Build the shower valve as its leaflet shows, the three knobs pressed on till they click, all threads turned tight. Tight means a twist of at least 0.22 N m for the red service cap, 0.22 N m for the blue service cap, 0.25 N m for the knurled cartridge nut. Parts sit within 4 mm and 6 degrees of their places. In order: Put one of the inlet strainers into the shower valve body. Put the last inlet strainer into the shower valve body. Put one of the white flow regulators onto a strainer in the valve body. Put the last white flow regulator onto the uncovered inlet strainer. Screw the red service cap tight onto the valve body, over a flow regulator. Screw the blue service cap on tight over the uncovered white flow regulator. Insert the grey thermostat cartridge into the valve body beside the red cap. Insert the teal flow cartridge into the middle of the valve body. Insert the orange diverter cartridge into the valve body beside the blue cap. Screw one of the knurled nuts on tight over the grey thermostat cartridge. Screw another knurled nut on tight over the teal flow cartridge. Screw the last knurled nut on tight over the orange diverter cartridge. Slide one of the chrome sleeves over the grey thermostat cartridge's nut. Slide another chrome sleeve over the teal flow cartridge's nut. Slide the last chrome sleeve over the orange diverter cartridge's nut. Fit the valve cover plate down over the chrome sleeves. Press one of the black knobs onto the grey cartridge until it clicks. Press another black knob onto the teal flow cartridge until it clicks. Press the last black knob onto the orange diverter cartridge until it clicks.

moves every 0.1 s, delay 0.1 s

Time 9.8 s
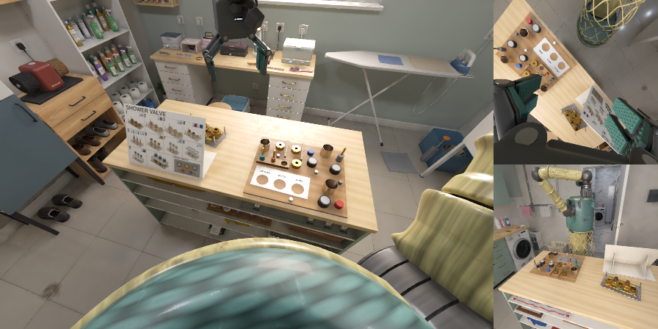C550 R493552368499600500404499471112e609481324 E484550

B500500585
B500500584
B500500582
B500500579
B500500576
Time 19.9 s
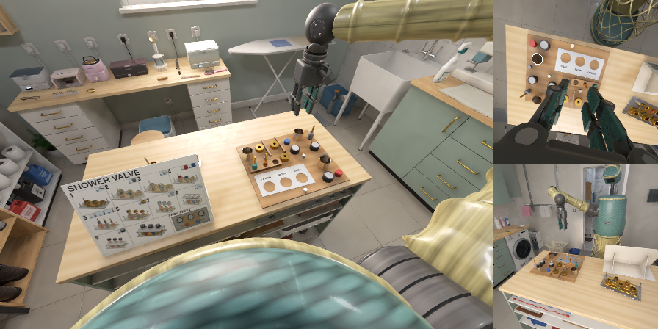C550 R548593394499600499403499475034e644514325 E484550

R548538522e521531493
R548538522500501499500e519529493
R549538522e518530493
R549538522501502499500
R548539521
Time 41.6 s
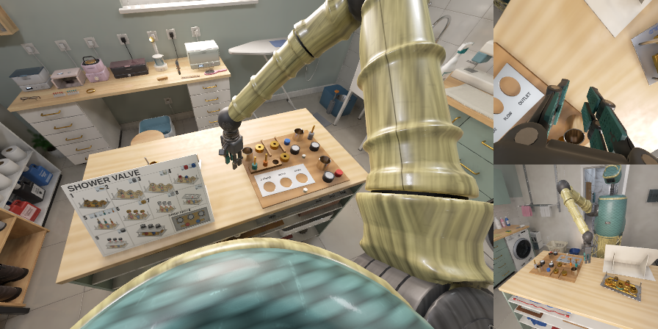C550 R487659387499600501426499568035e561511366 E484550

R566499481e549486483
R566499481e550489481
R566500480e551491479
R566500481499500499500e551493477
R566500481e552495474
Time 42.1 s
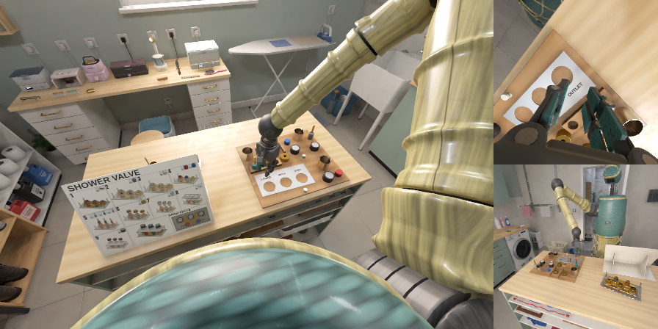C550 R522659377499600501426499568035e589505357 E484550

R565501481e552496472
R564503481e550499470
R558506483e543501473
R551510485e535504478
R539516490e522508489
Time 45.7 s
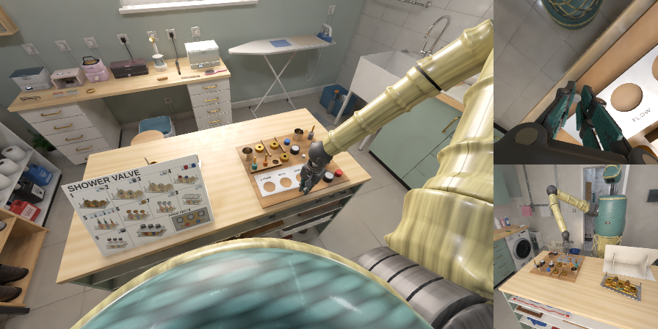C550 R566679366500600500427500568013e621515347 E484550

R498489500e502493494
R493480501e500486491
R481474504e491483495
R467474509e480483503
R452480514e467488515
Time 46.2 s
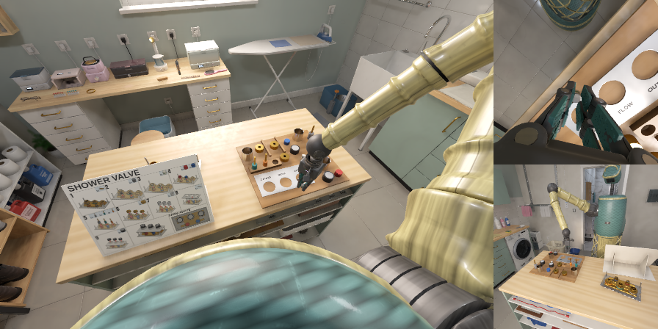C550 R560670368500600500427500568013e620510345 E484550

R441487517e457495523
R435493519e451500527
R434496519e450503527
R434497518e451506525
R434498519501500501500e452507522
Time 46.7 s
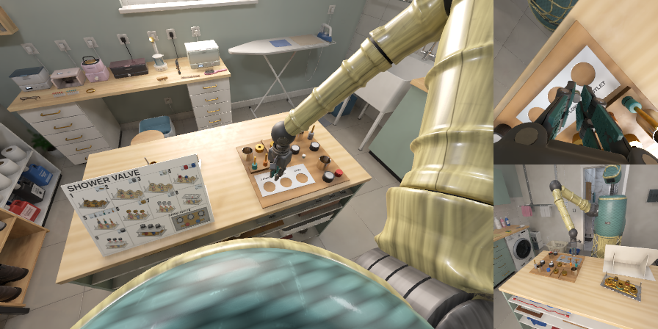C550 R528664376501600499427501568013e597507356 E484550

R435498519e452509520
R435498519e453510518
R435498519e454512516
R434499519e454514514
R433498517e453514512
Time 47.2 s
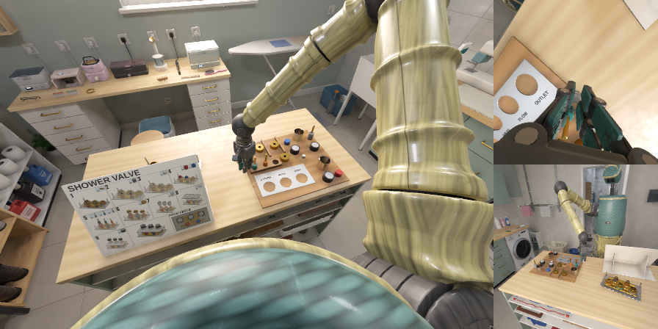C550 R493664385501600499427501568013e570512366 E484550

R433498514e452514510
R433498511e451514507
R433499508e451514505
R432498503e450513502
R432498500e450514500
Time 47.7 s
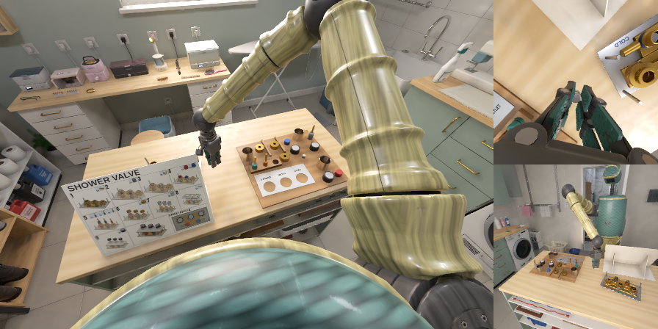C550 R457663390501600499427501568013e544520370 E484550

R433499495e450515498
R433498493e450514495
R433498490e449514492
R434499489e451517491
R440500490e455517490
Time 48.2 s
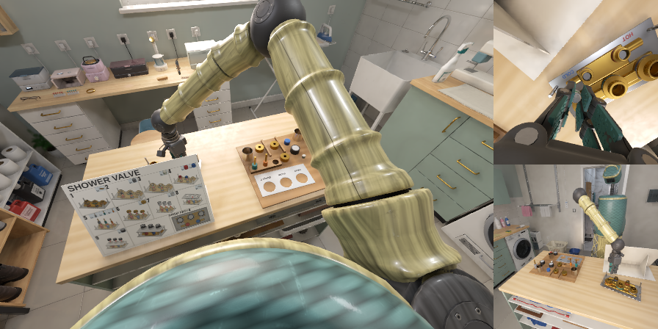C550 R421662385501600499427501568013e516528368 E484550

R447501491e460517490
R457504493e467516491
R466506494501500501500e474515493
R479509496
R489510499
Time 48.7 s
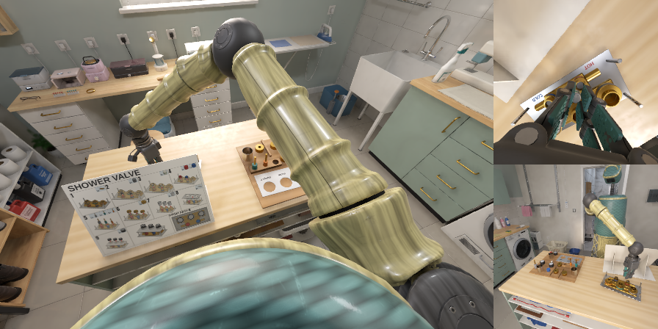C550 R397664381500600499427501568013e496538363 E484550

R496507500
hold
hold
hold
hold
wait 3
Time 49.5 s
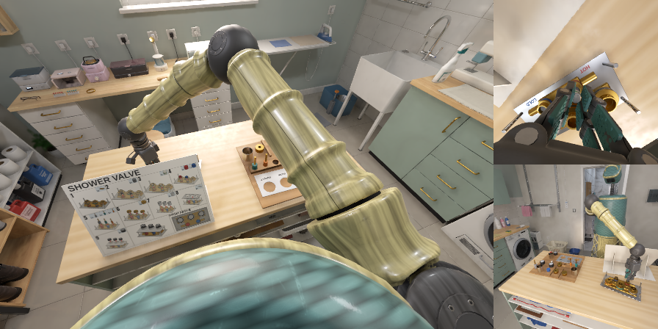C550 R395666380500600500427500568013e493540362 E484550

R501500500
hold
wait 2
R500503499
R500507499
R500509500
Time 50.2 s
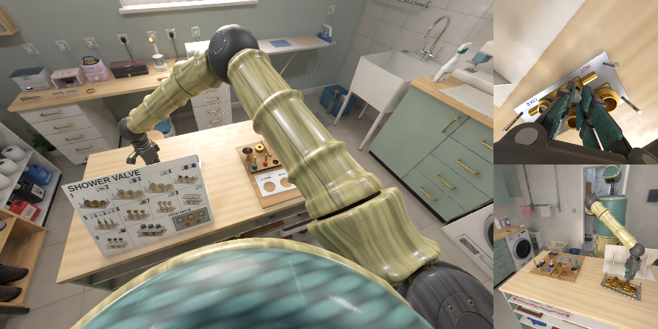C550 R395667380500600500427500568013e493540362 E484550

R500508500
R500508499
R500508499
R500505500
R500502500
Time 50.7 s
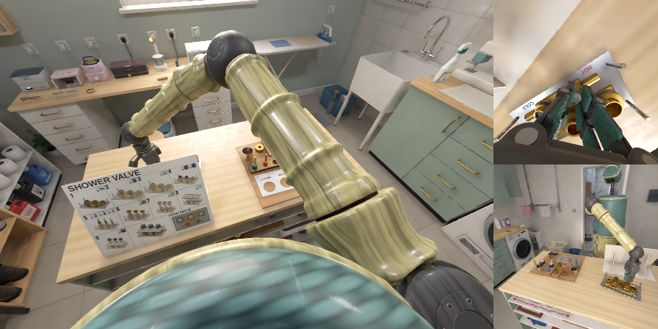C550 R395671380500600500427500568013e492543362 E484550

hold
hold
R500500500500500500516
hold
hold
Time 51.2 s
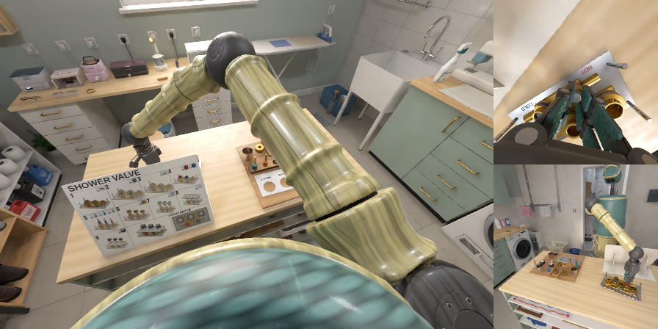C550 R395672380500600500427500568014e492543362 E484550

hold
hold
hold
R504492501500499500500e506496502
R509484504500498500505e513490504
R522481511500496500500e523485507
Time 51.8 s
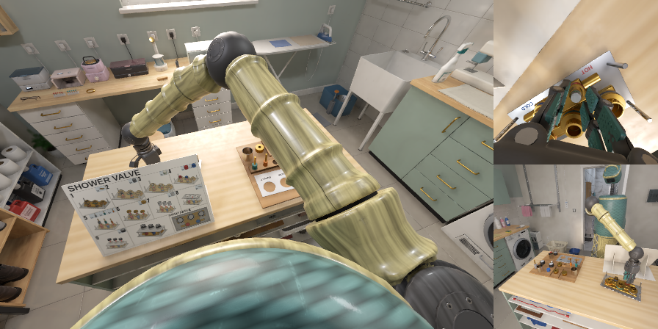C550 R396671381500600500426500568029e493543363 E484550

R535485517500494500500e533485511
R548491523500491500500e543488515
R556495527499489500500e549490516
R560497529499489499500e552493515
R560498529500489499500e552497514
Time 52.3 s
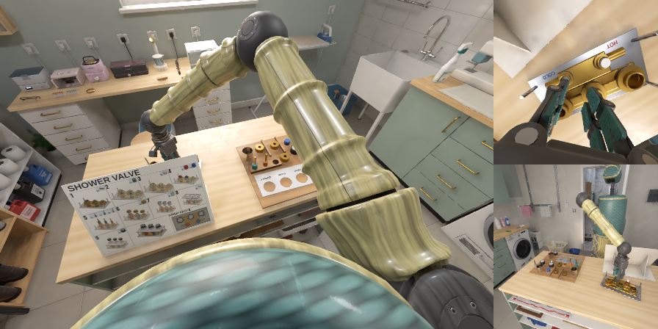C550 R416664391499600500418499557034e511535369 E484550

R560500529500488499500e552499512
R560500529499488500500e552501510
R560501528499489500500e551501507
R560500527500489499500e551501505
R561499524500489499500e551501503
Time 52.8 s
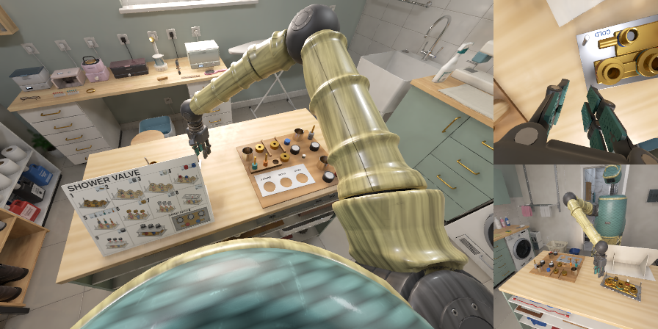C550 R448664407499600500408499538034e540534375 E484550

R563499522500489500500e553500500
R564500517500488500500e554500497
R564500513500488499500e553501495
R565500509499488499500e554500492
R565500505499489500500e555500489
